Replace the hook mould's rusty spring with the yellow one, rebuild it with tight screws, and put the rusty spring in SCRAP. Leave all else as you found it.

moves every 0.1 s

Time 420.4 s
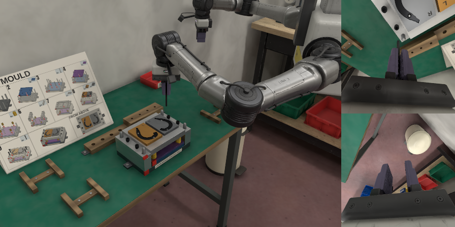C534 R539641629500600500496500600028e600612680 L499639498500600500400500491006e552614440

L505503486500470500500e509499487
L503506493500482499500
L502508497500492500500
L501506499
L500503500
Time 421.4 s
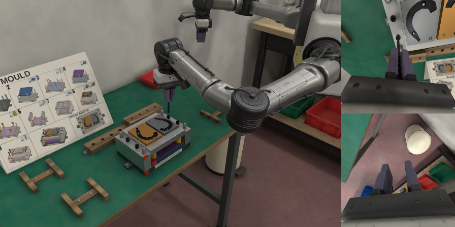C534 R539641629500600500496500600028e600612680 L500644494500600500406500465006e555615436

L499507500500501500500
L500506500
L500505500
L500504500
L500503500
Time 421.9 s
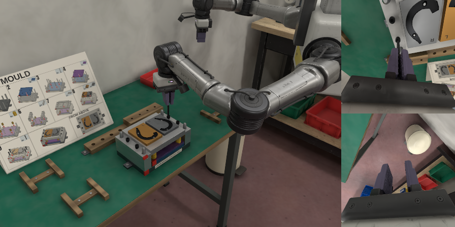C534 R539641629500600500496500600028e600612680 L500647494500600500406500466006e555617436

L500503500
L500504500
hold
hold
L501501500
L501498500
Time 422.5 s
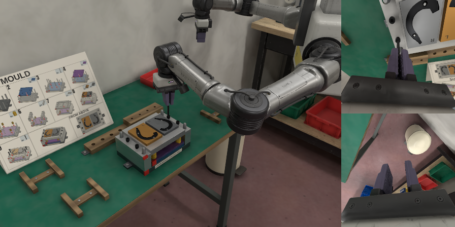C534 R539641629500600500496500600028e600612680 L500647494500600500406500466006e555617436

L501497500
L500499500
L500501500
L500503500
L500504500
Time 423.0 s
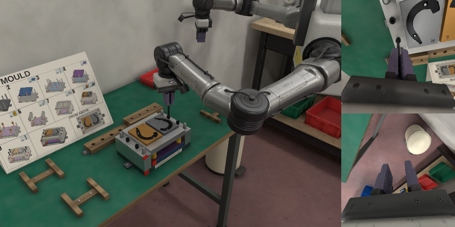C534 R539641629500600500496500600028e600612680 L500647494500600500406500466006e555617436

L500504500
hold
hold
hold
L500500500500513500500
L500500500500528500500
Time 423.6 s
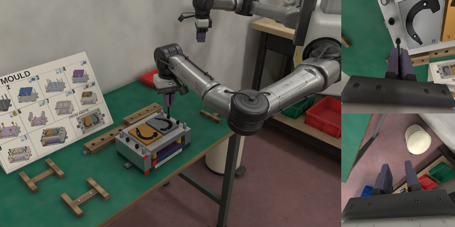C534 R539641629500600500496500600028e600612680 L500648494500600500404500473006e555617436

L500500500500541500500
L500500500500551500500e500496499
L500500500500555500500
L500500500500555500500
L500500500500555500500
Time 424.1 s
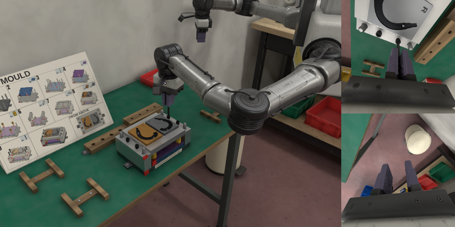C534 R539641629500600500496500600028e600612680 L500648494500600500421500561006e555617435

L500500500500555500500
L500500500500556500500e500497500
L500500500500556500500
L500500500500555500500
L500500500500555500500
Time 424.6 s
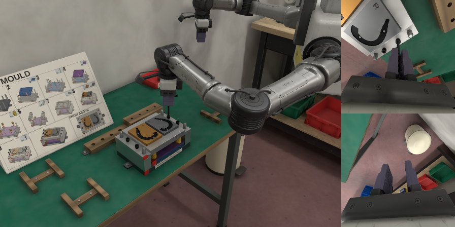C534 R539641629500600500496500600028e600612680 L500648494500600500514500599006e555616435

L500500500500555500500e500496499
L500500500500556500500
L500500500499556500500
L500500500499555500500
L500500500500556500500
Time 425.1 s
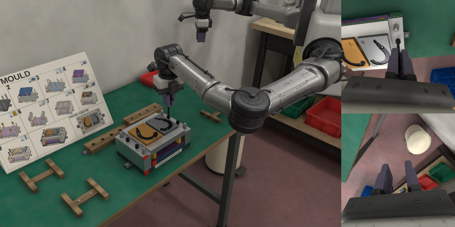C534 R539641629500600500496500600028e600612680 L500648495500600500593500537006e555615435

L500500500500556500500e500498500
L500500500500555500500
L500500500500556500500
L500500500500556500500
L500500500500556500500e500498500
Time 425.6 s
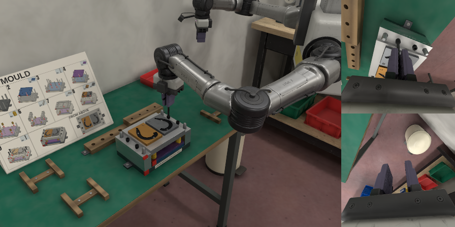C534 R539641629500600500496500600028e600612680 L500648494500600500577500437006e555615435

L500500500500555500500
L500500500500555500500
L500500500500556500500
L500500500500554500500e501496498
L500500500500543500500
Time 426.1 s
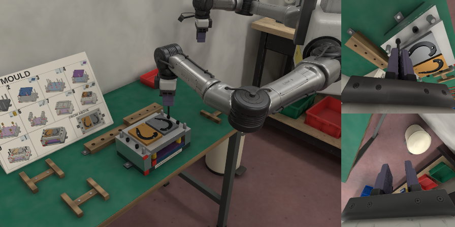C534 R539641629500600500496500600028e600612680 L500648494500600500484500401006e555614435

L500500500500529500500
L500500500500515500500
hold
hold
L500496500500499500500
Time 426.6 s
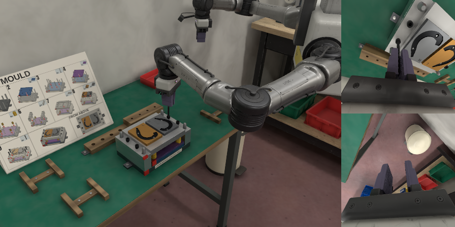C534 R539641629500600500496500600028e600612680 L500648494500600500458500409006e555614435

L500493500500496500500
L500493500500485500500
L500497500500472500500
L500500500500458500500
L500500500500447500500
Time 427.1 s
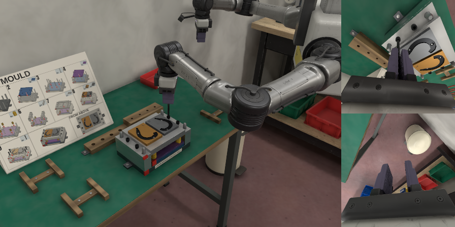C534 R539641629500600500496500600028e600612680 L500646494500600500498500400006e555613435

L500500500500443500500e500500500
L500500500500442500500
L500500500500442500500
L500500500500443500500e499499501
L500500500500443500500
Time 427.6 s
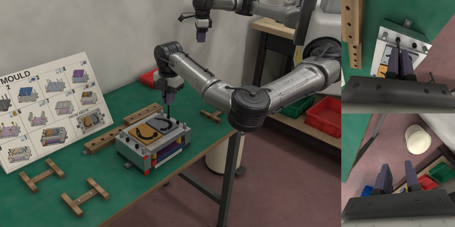C534 R539641629500600500496500600028e600612680 L500646495500600500588500452006e555614435

L500500500500442500500
L500500500500442500500
L500500500500442500500e499499501
L499500500500442500500
L499500500500442500500
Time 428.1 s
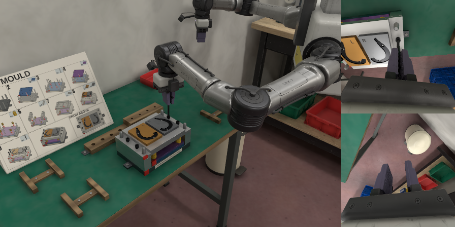C534 R539641629500600500496500600028e600612680 L500646494500600500583500556006e555614435

L500500500501442500500
L500500500501442500500e500499500
L500500499500442500500
L500500499500442500500
L500500500500442500500
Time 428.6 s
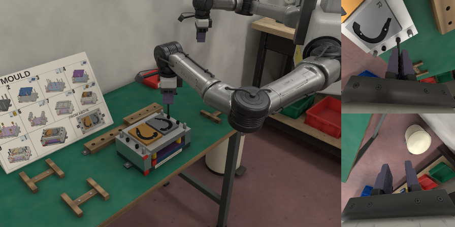C534 R539641629500600500496500600028e600611680 L500646494500600500487500599006e555615435

L500499500500442500500e499501501
L500500500500442500500
L500500500500442500500
L500500500500442500500e500499500
L500501500500444500500
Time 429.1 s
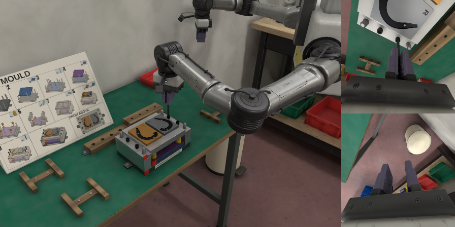C534 R539641629500600500496500600028e600612680 L500646494500600500406500534006e555616436

L500500500500455500500
L501500500500470500500
L501501500500485500500
L500501500500495500500
L500502500
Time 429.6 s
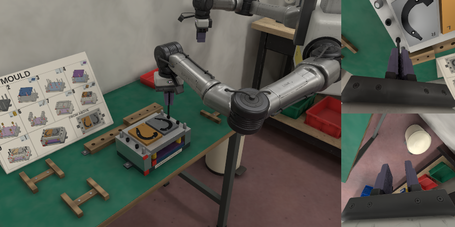C534 R539641629500600500496500600028e600612680 L500647494500600500401500484006e555616436

L500503500
L500503500
L500503500
L500502500
hold
